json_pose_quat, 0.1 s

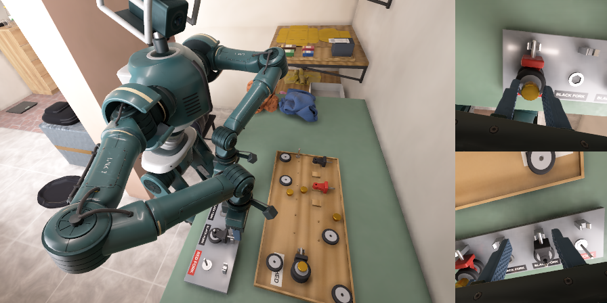R 344 -287 108, 0 0 -100, 5 -100 0, 61. L 253 -125 83, 0 0 -100, -7 -100 0, 35. Base. Camera 451 -583 703, -28 67 -68, 94 32 -7
{"right": {"position": [0.344, -0.287, 0.108], "rotation": [0.001, 1.000, 0.025, -0.001], "gripper": 0.061}, "left": {"position": [0.253, -0.125, 0.083], "rotation": [0.001, -0.999, 0.037, 0.000], "gripper": 0.035}, "base": [0.000, 0.000, 0.000]}

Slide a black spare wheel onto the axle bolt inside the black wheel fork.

{"right": {"position": [0.393, -0.270, 0.111], "rotation": [0.001, 1.000, 0.025, -0.002]}, "left": {"rotation": [0.001, -0.979, -0.202, 0.000]}}
